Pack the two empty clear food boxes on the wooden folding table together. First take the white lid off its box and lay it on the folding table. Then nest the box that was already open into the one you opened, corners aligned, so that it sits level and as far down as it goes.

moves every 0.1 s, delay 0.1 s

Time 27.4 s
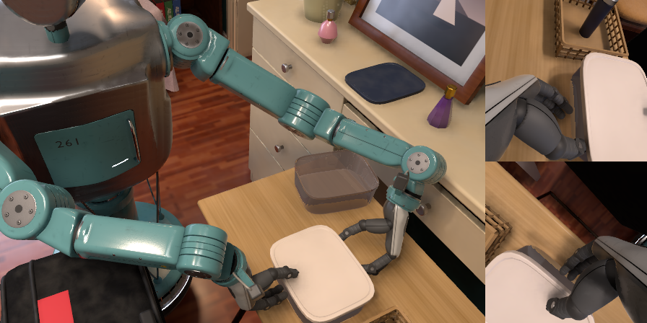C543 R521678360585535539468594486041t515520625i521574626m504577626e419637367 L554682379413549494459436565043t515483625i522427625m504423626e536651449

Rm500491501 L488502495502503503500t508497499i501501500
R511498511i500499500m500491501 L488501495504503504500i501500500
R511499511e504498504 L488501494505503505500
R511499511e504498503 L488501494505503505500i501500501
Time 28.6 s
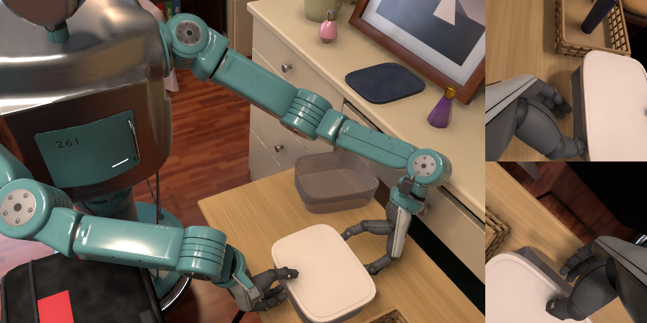C543 R521679359585534539469594486040t515519625i521574626m505573625e419636366 L554681379411546498462430561042t514481624i521424625m504423626e536648445

R512496511t501498500i500504500m500501502 L488503494502502503500
R512495511t501497500m500501502 L489503494504502504500t511502500i503499501
R512495511m500501502 L489503493507502506500t512502500
R511496511e505496504 L490503492509502507500
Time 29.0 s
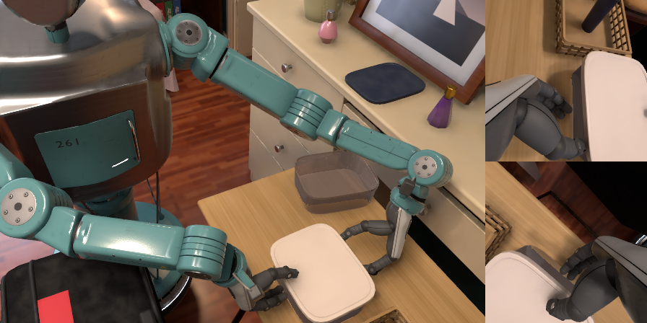C543 R522678360585534539469594485045t515518624i521578626m504578625e419636366 L554681379411545499463427558044t514483624i521425625m504423626e536646442

R511497511e504496504 L490503491511501508500i502498501
R511497511i500499500m499497503e505499505 L489503491513500509500t512500500
Re505502505 L489503492512499508500t510499501i502496501m500499500
Rm500495503 L488503494508497506500t497499500i503500500
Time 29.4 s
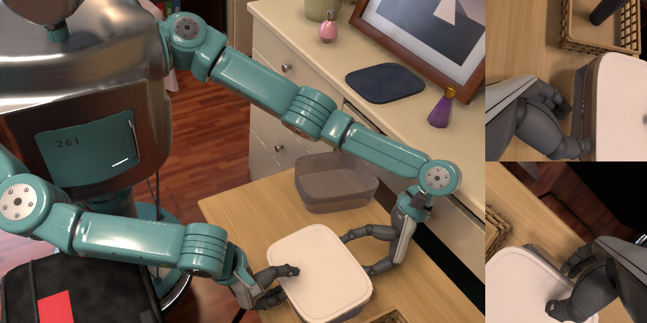C543 R522678360585535539469594486048t515517624i521579626m504580625e419634366 L554681377407537503468416545046t524484624i520422626m505425625e535635430

Rt500499500 L488503496505497505500t491499500
Ri500497499m501494502 L489503497503498505500m499497500
L489504497502499505500t495499500i503501501
Rm501493501 L489504497t498500500i504502501
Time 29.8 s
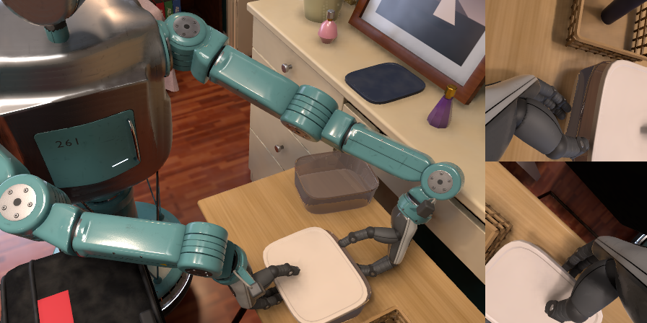C543 R522678360585535539469594486048t515516624i521578625m504580626e419634366 L554680377406535498467413536045t517483625i520421625m505425625e536637432

hold
Li504503501m498497500
Rm501492501
R509498508t500505501i500495501m501492500 L491504498498504504500i503504501m498496500
R505498506t500511501i500490501m500487500 L494504500496505502500
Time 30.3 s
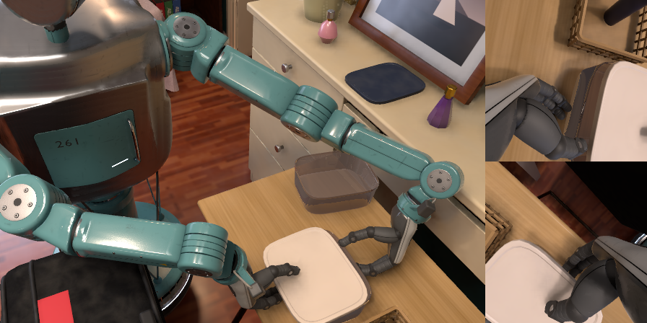C543 R522678360585535539469594486048t515516624i521577625m504580626e419635365 L554680377406535498466413536045t516483625i521421626m504425625e536637432

R501499504t500511500i500489500m500487499e493503493 L498503502494506501500i503505500
R498500502t500508498i500495499m500495498e491502490 L502502504493507500500i502506500
R495500498i500497499m501499498e490502489 L504500506492507498500m500494501
R492501495t501507498i500495499m500498499e489502489 L506499508491506497500
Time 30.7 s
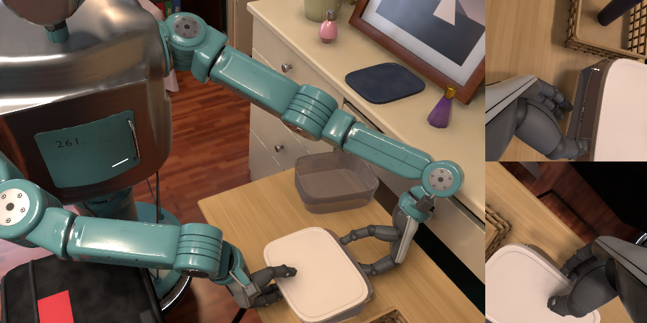C543 R520677360586532539471595487028t515526624i521569625m504570625e415635361 L555681378407537501468417546044t516484625i524424626m503425625e536638434

R491500494t500505499i500495499m500497500e490500490 L507498508492504497500i498500499
R491500493t500505499m500497500e491498490 L506498505494503498500i498497500
R493501494t499497502i500500501m500498501 L503499503496502498500i498497500m501500500
Rt500501500i500499500m500499500 Li499498500m501503500
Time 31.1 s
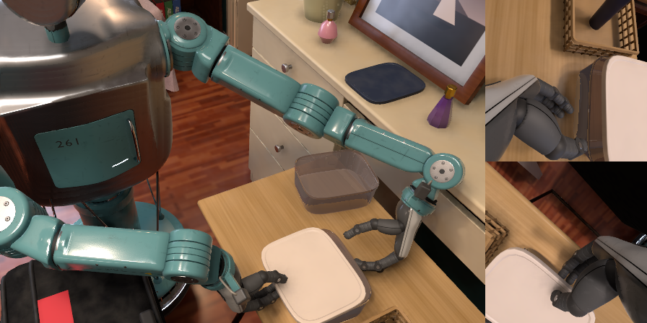C543 R517677358587531539472595487019t516532622i521564624m504568624e411635358 L558680380409541502467424556046t515483625i522425626m504420626e537639437

R499500500t501512497i500491498m500495499
Rt500497501i500501501m500499501
Rm500500501
Rt499491503i500506502
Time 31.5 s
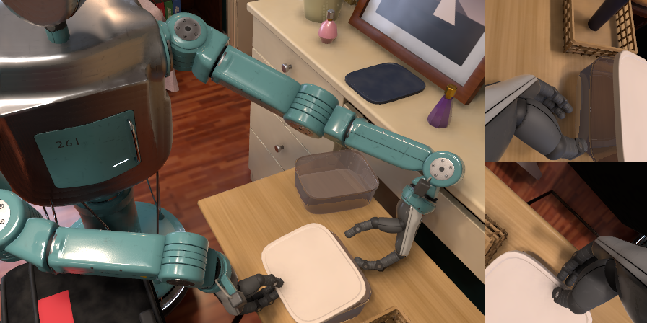C543 R516677357587530540472595487013t516535622i521561624m504565625e411635357 L558680381409542502467425557045t515483625i521424626m504423626e537640438

R500500500t500496501i500502500
Rt500503500i500497500m500498500
R499501499t500508500i500493500m500495500
R498503499i500494500m500495500
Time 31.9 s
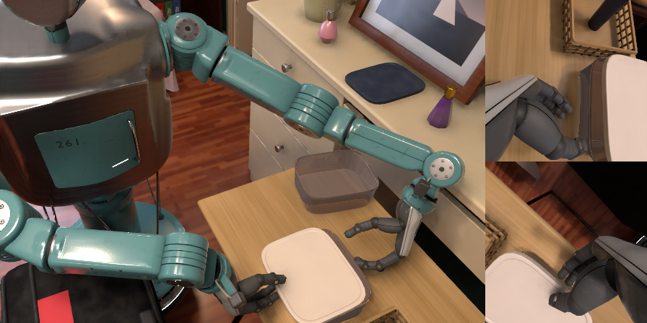C543 R516678357587530540472595487021t515529625i521564626m504565625e411635357 L558680381409542502467425557045t515483625i521424626m504423626e537640438

Rt500506500i500493500m500495500e499497498
Rt500507500i500493500m500495500
Rt500502499i500498499m500494500
Rt501507498i500495498m500499499
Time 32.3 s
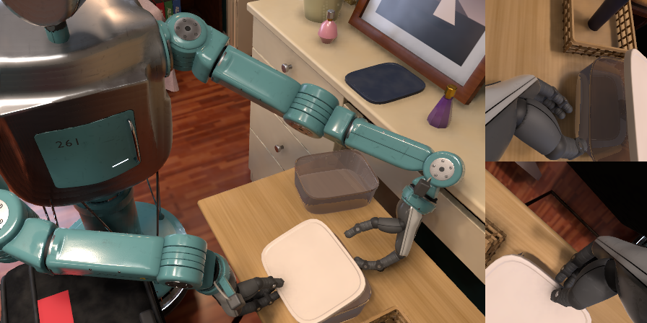C543 R516678357587530540472595487011t515534626i521559627m504560626e411634357 L558680381409542502467425557045t515483625i521424626m504423626e537640438

Rt501514495i499492497m500498498
Rt502520493i499489496m500497497
hold
Ri499489496m500496498
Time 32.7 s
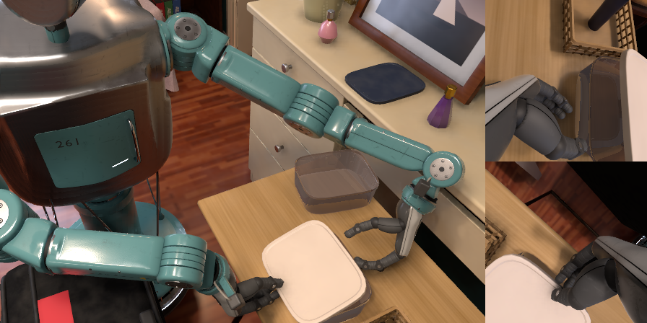C543 R516678357587530540472595487007t515535625i521557626m504558625e411634357 L558680381409542502467425557045t515483625i521424626m504423626e537640438

hold
R500496500e501503505 L500495500e499495498
R500487500e502503513 L500486500e496483495
R500477501499500500500e504497519 L500478500499500500500e494470492
R500473501e505490521 L501472501499499499500e493463490
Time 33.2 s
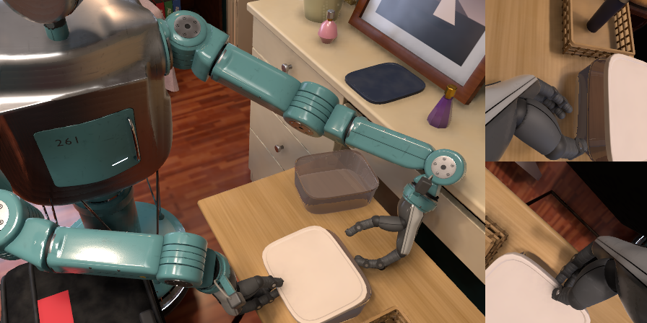C543 R516674357587530540472595487006t515536624i521556625m504558624e411634361 L558676381409542502467425557045t515483625i521424626m504423626e536633436

R500475500e506486522 L499468502499500499500e493439484
R500478499e507482522 L497466502498501499500e494418483
R500481500e508480522 L497467503498500498500e495442496
R500487500e509478522 L497476503499500498500e496486509
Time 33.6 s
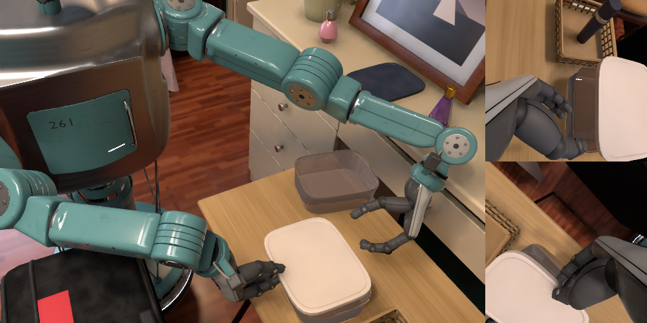C543 R516663357587531540472595486006t515536624i521556625m504558624e415626371 L558661381410543501466427559045t515483625i521424626m504423626e533607432

R501496500501500500500e508485518 L500490502e498505509
R501501500e505495509 Le499504504
Re501502501
L501499499
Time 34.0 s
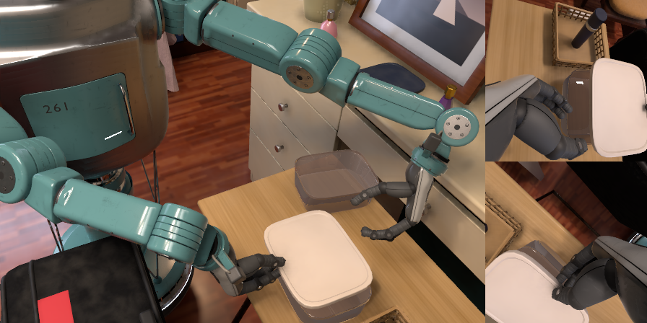C543 R516662357586530540472595488006t515536624i521556625m504558624e417623375 L557658382410544501465427559045t515483625i521424626m504423626e533607433

hold
Lt500502500i500498500m500499500e501508503
R497500503 L502501502499500499500t500507500i500492500m500493500e502527512
R493500508500500501500 L499501508498501497500t500513500i500487500m500487500
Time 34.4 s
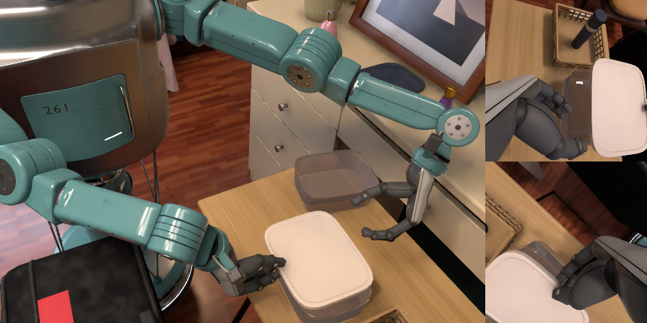C543 R516661357587530540473595487006t515536624i521556625m504558624e416624375 L558657382410544501465428559047t515484625i521423626m504422626e533612435

R491500511e486517493 L495500513498503497500t500513500i500487500m500487500
R490500512500499500500e484514491 L494499515499503497500
R483502518e476518487 L495500521498504493500
R475502528500498501500e468520482 L494501531496507489500e503528547
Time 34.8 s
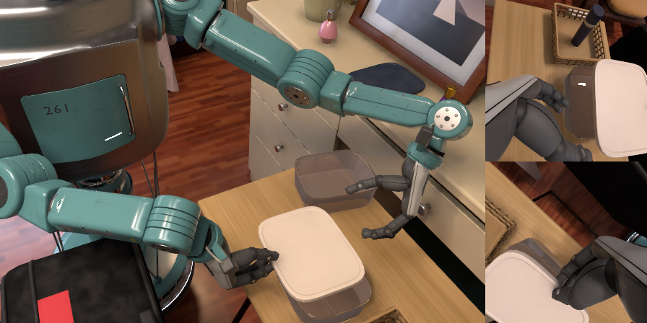C543 R512662362586531540472595487006t515536624i521556625m504558624e408632371 L556658387413550503463431562074t515498625i521409626m504409626e533628447

R470503536501497501500e465515479 L492501533495509487500e505519553
R469503537501497501500e467510481 L493502529495510487500e504509548
R468503536501497501500e472514490 L495502524495510486500e503502542
R469504536501497501500t501517494e476519499 L497502522495510486500e502500538
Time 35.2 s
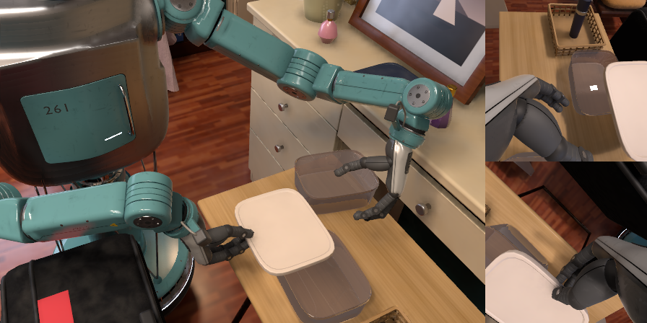C543 R499663377585532542471595486006t515536624i521556625m504558624e394638364 L554659400426566509459444572075t515498625i521408626m504408626e535633468

R472508533501497501500 L498501521495509486500
R474514529 L498501520495509486500
R480522523500498502500 L498502519495509486500
R487528517 L499502519495509486500
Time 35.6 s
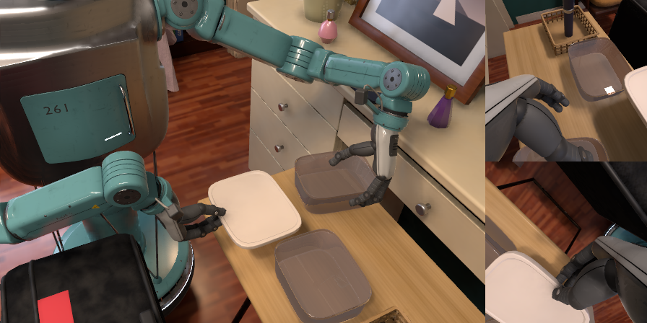C543 R488666389583533545470594486006t515536624i521556625m504558624e387645365 L554660408441580512458457580075t515499625i521408626m504408626e535633479

R491531511 L499503519495510486500
R493531508500499501500 L498503519495510486500
R495527505 L498502520495509487500
R498521502 L498503520495509486500
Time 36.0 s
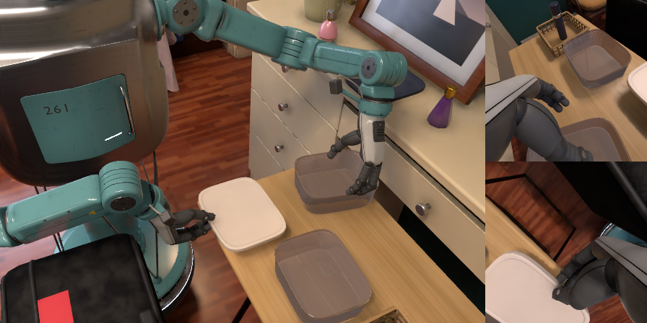C543 R483681395582535546468594485006t515536624i521556625m504558624e382652370 L554662417464593512464474589075t515499625i521408626m504408626e530634495

R499516501e497502501 L498503520495509486500
R500512500e498501500 L497503520496509486500
R500509499 L498503519496509487500
R500509500 L498503517496508488500
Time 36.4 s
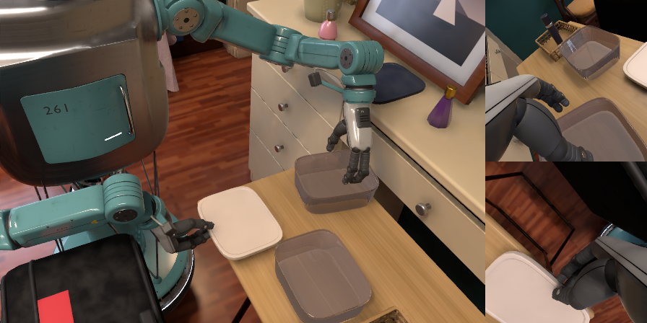C543 R483687396582535546468594485006t515536624i521556625m504558624e381653371 L554663426486599508472488595075t515498625i521408626m504408626e522639504

R500506500 L499502513497506491500
L499502509499504494500
L500501505500502497500
hold
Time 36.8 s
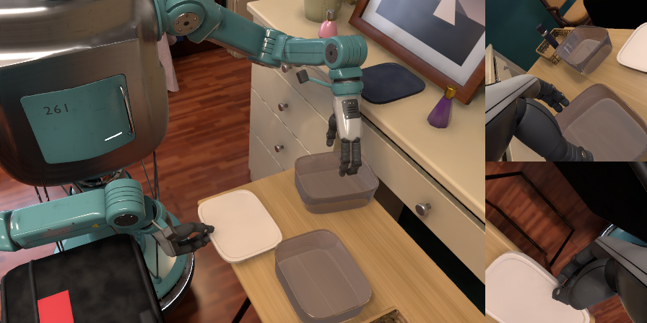C543 R483689395581535546468594485006t515536624i521556625m504558624e381654371 L554664431498600505478495598075t515498625i521408626m504408626e517642508

R500500500
hold
Rt501514495m501497499
R500501500t500506498i500496499m500499500
Rt500499500i500501500m500501500
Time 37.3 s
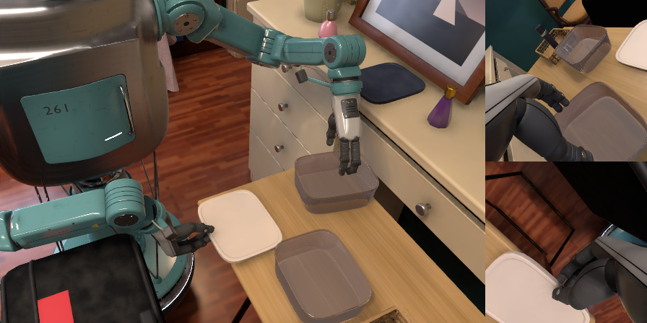C543 R483689396581535546468594485006t515536624i521556625m504558624e381654371 L554664431499600505479495598075t515498625i521408626m504408626e517642508

R499501500t500499500
R498502499t500499500i500502500m500502500 L500501500
R496501498499500500500t500499500i500502500m500503500 L500508500
R493499496499501501500t500496500i500505500m500505500 L500518499
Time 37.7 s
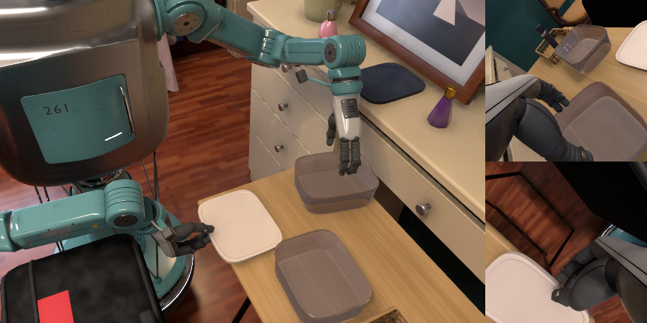C543 R483690395582535546468594485010t514534625i521558626m504560625e380654371 L554665431499600505479495598075t515498625i521408626m504408626e517643508

R494495496498502502500t500492500i500509500m500508501 L500525499
R497492495497503502500t501493500m500506501 L500527500
R500489496497503502500i500504500m500503501 L500528500
R502487497497503503500 L500528500
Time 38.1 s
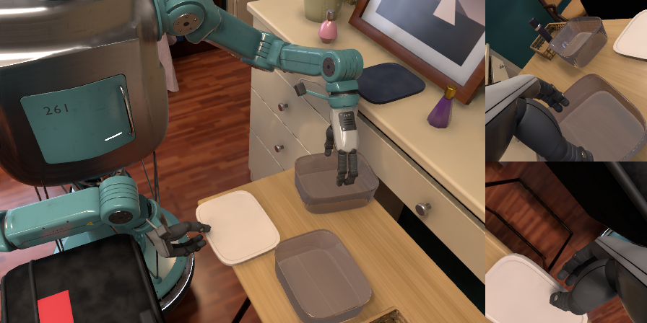C543 R481687393582538542466592483025t515527625i521567626m504567625e379653370 L554675431498600505479495598075t515498625i521408626m504408626e513646508

R502490499 L500525500
L500521500
R500500500 L500512500
L500505500
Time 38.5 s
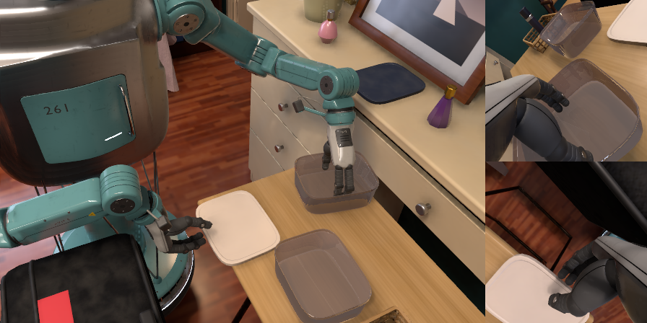C543 R481684393582541540463591482026t515526625i521567626m504568626e381652369 L554685431498600505479495598075t515498625i521408626m504408626e510649508

hold
hold
Lt499506500i500495500m500495500
Lt497512499i500490499m500483499
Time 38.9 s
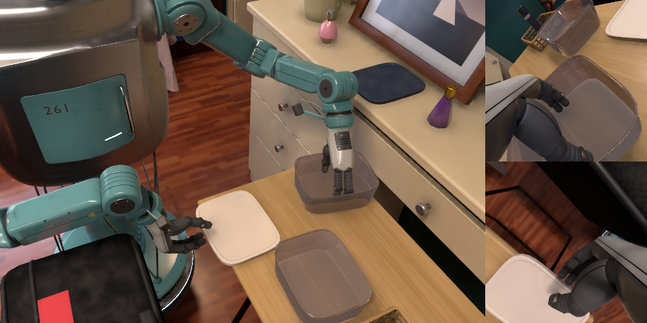C543 R481684393582541540463591482026t515526625i521567626m504568626e381652369 L554686431498600505479495598078t515500625i521407626m504407626e510649508

Lt497515497i501483496m500483498
Lt497519494i501484495m500483497
Lt498527490i501486495m499483496
Lt500526490i501491496m499483496
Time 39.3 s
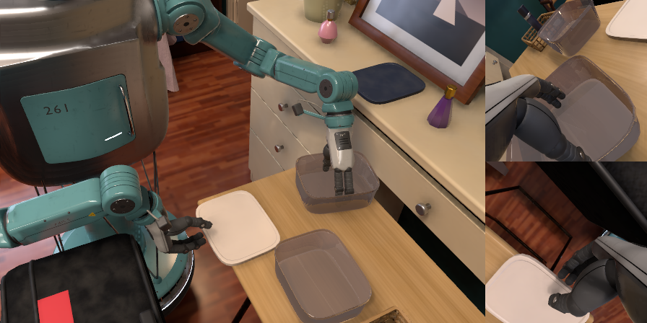C543 R481684393582541540463591482026t515526625i521567626m504568626e381652369 L554686431499600505479495598093t511502625i522390622m505397626e510649508

Li501488494m498483496
Lt502526490i501485492m498483495
Lt503530488i502485492m498483495
hold
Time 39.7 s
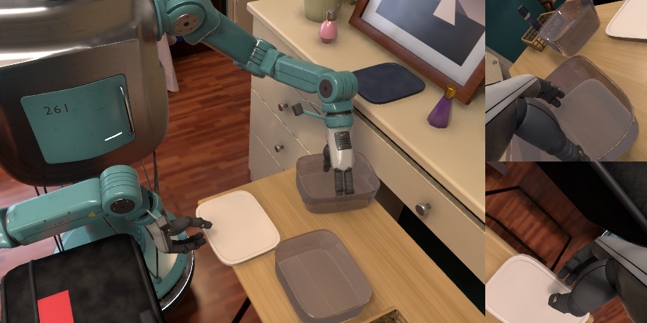C543 R481684393582541540463591482026t515526625i521567626m504568626e381652369 L554686431499600505479495598094t511500626i522389621m504394627e510649508

hold
R504501502 L499488497499501500500
R507501504 L499476495499502500500
R509501505 L499468493500504500500
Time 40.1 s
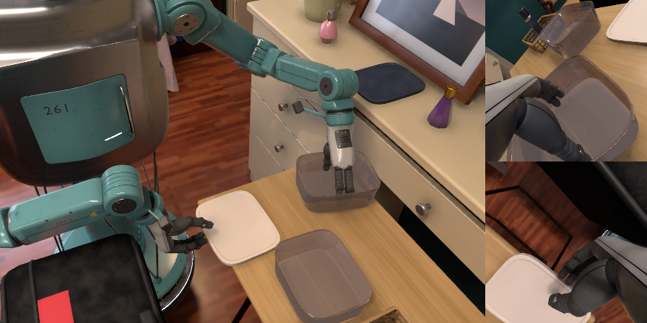C543 R483685393582541540463591482026t515526625i521567626m504567626e383652370 L554681430499600505480495598094t512500626i522388621m504393627e512647508

R509500504 L499465492500505500500
R510500504 L498465487500508500500
R509500505 L496470481500511500500
R509500505 L495480475500515500500
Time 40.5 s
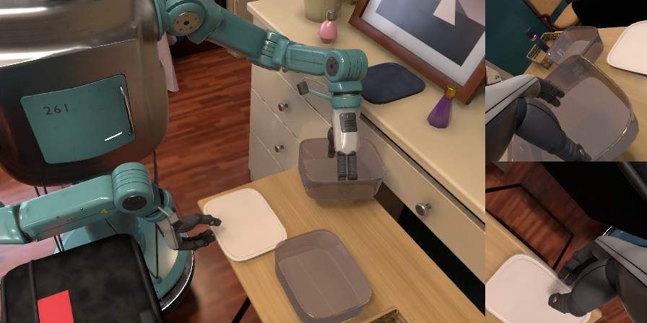C543 R487685395582541540463591482026t515526625i521567626m504567626e387652372 L553667424500600505492495600094t512500626i522388621m504393627e521641504

R508500504 L494489472500517500500
R506500503e506496500 L494495471500518500500
R503500501 L494499472499518500500e516492475
R499497499 L494500472499518500500e513497472
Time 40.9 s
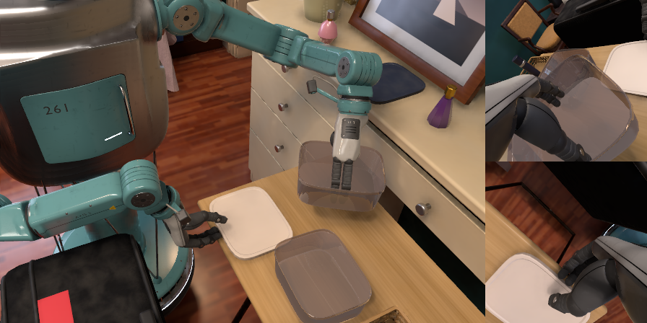C543 R489685396582541540463591482026t515526625i521567626m504566625e389650372 L550664412501600505518495598094t512500626i522388621m504393627e530635495

R494494497 L494500471499518501500
R488487495 L494499470499518500500
R484481494 L493499471500518500500
R483474494500499500500 L493499471500518500500
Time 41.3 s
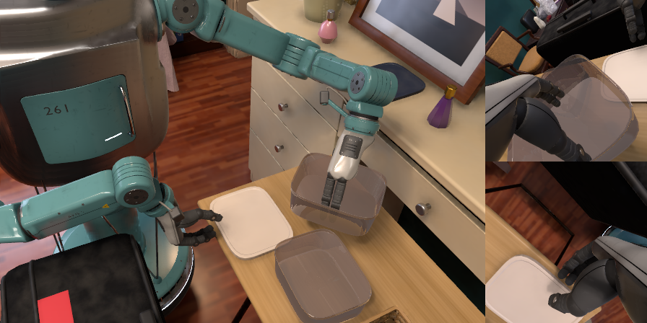C543 R485680395582541540463591482026t515526625i521567626m504567626e386650369 L548664400502600505543495590094t512500626i522388621m504393627e534635480

R483471495500498500500 L494500471499518500500
R483469495500498500500 L494500471499518500500
R483469496 L494499471500518500500
R486474496500498500500e495495495 L494499471500517500500
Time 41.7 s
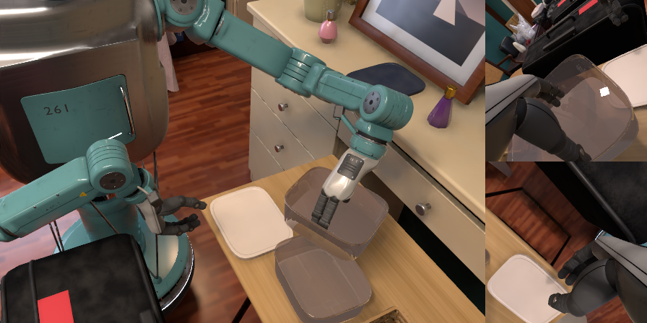C543 R478668393581541541464591481026t515526625i521567626m504567626e382648366 L545664389503600504563495577094t512500626i522388621m504393627e534635467

R489480497e497499499 L494500471499517500500
R494489499 L494500472499518499500
R498496499 L493499471500518499500
L494499472500517500500
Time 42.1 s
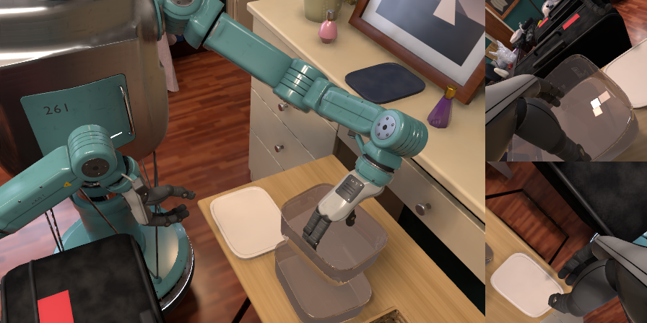C543 R474661392581541542464591480026t515526625i521567626m504567626e381646364 L543664377504600503582495558094t512500626i522388621m504393627e532632449

L495501475500515500500
L496506483500511499500
L498510490500506499500
L499508496
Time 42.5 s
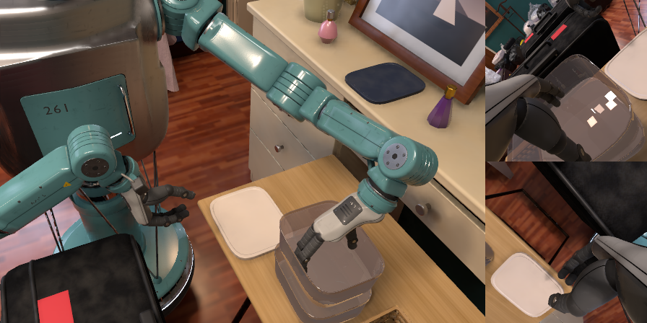C543 R474661392581541542464591480026t515526625i521567626m504567626e381646364 L540666367504600502592495540094t512500626i522388621m504393627e527625432

hold
hold
hold
L499502501499501499500
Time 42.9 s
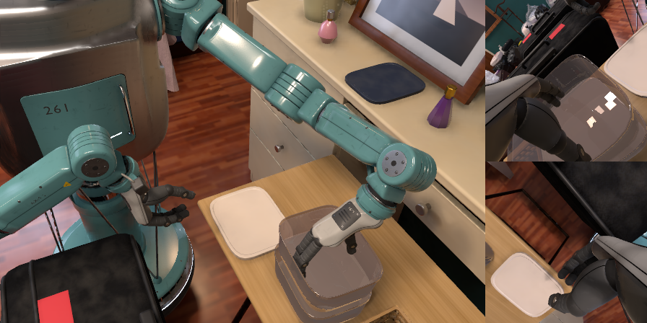C543 R474661392581541542464591480026t515526625i521567626m504567626e381646364 L540667367504600502592495540094t512500626i522388621m504393627e527625432

L498505502498501499500
L499507502
L500508501499500499500
L500508500
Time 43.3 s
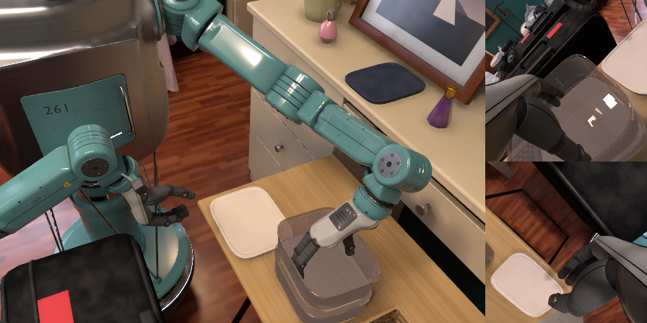C543 R474661392581541542464591480026t515526625i521567626m504567626e381646364 L540670368506600500592494539094t512500626i522388621m504393627e527627434

L500507500
L499505500
hold
L500500500
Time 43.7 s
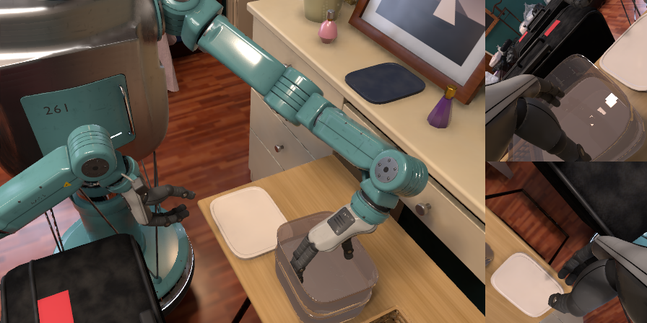C543 R474661392581541542464591480026t515526625i521567626m504567626e381646364 L540672368506600500592494539094t512500626i522388621m504393627e527628434

hold
L500500500
L500503500
L500506500499500500500
L500509500
L500509501
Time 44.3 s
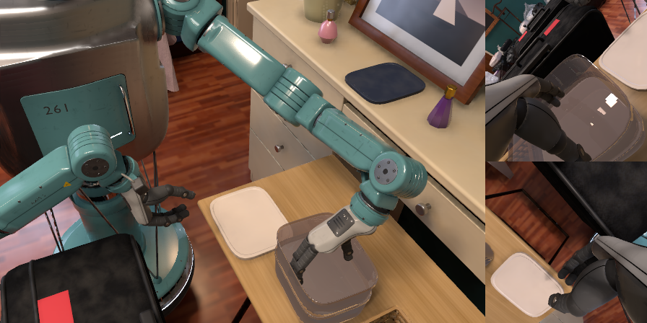C543 R474661392581541542464591480026t515526625i521567626m504567626e381646364 L540674367506600499592495539094t512500626i522388621m504393627e526629435

hold
Lt502526491i500495498m500483494
Lt503529489i500494498m501483494
Lt504532487m502483494
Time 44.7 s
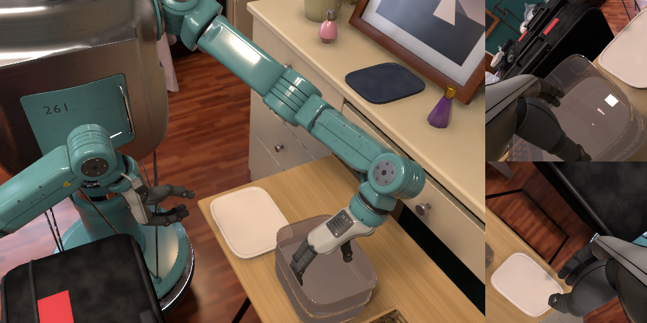C543 R474661392581541542464591480026t515526625i521567626m504567626e381646364 L540674367506600498592495539094t512500626i522388621m504393627e526629435

L500506501t505533487i501489495
Lt506533486i501485491
L500506501t504514496i499508502m500503498
L500505501t502504498i498517503m499509498
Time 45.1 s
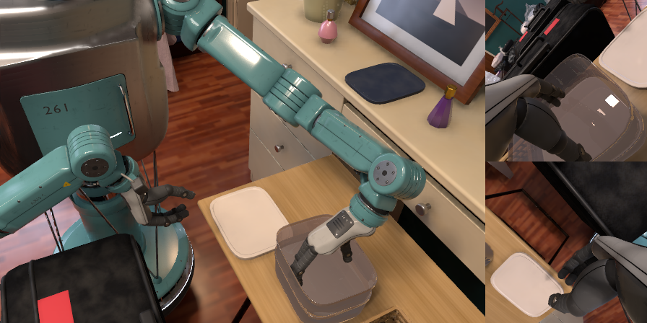C543 R474661392581541542464591480026t515526625i521567626m504567626e381646364 L540674367506600498592495539094t513500626i523389622m505393627e526629435

L500503501m499510499
L501501501i499507500m500504499
L500498500i500502500m500504500
L500495500i500501500
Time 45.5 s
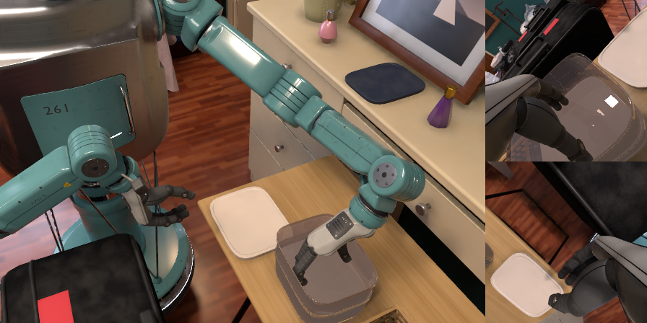C543 R474661392581541542464591480026t515526625i521567626m504567626e381646364 L540675367506600499592495539081t514501626i521405625m504404625e526629435

L500491500t501500499
L500481500t501500500
L500471500t501488501i500508501m500505500
L500466500t501478501i500514501m500508500
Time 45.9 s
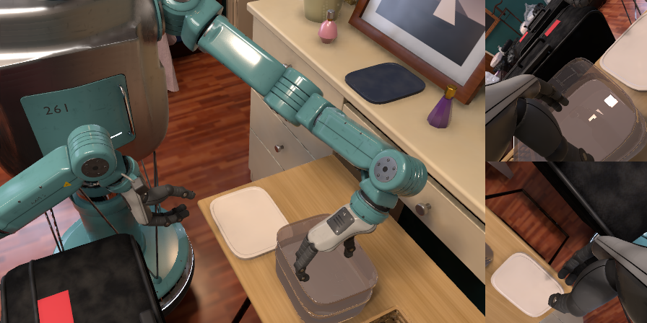C543 R474661392581541542464591480026t515526625i521567626m504567626e381646364 L540669367506600499592495539080t515502625i521407625m504406625e527627435

L499464501499500499500t500501500i500498500m500499500
L497464507496500497500t499508499
L493467514491500496500
L490476520488500494500
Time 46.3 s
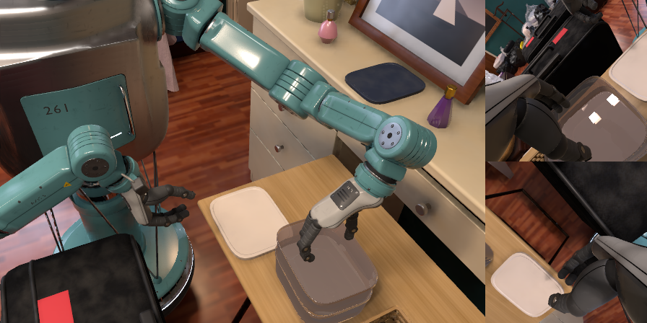C543 R474661392581541542464591480026t515526625i521567626m504567626e381646364 L539654369510599494592493539075t515497625i521408626m504407625e531626440

L488484524486500493500
L486488525485500492500
L486489525484500492500
L487490523485500493500
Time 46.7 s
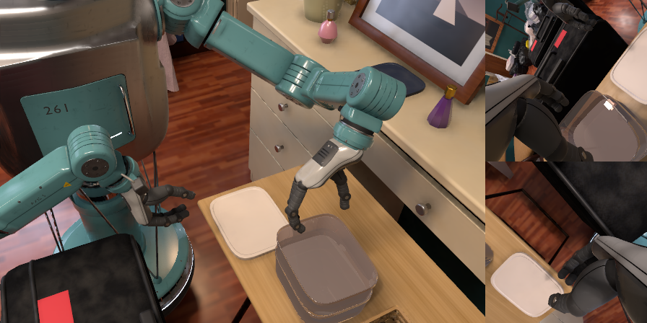C543 R474661392581541543464591480026t515526625i521567626m504567626e381646364 L534646378521594474591491541078t515499625i521407626m504407625e534633460

L489491521487501494500
L492493516490501495500
L494495511493500496500
hold
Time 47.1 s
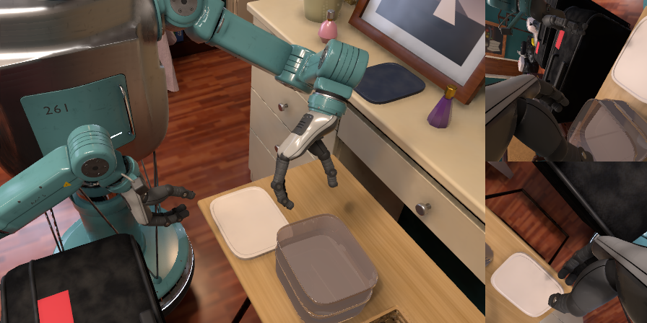C543 R474661392581541542464591480026t515526625i521567626m504567626e381646364 L530642386529586457590491543078t515499625i521407626m504407625e534635473

L499500501499500500500
hold
L500500500
hold
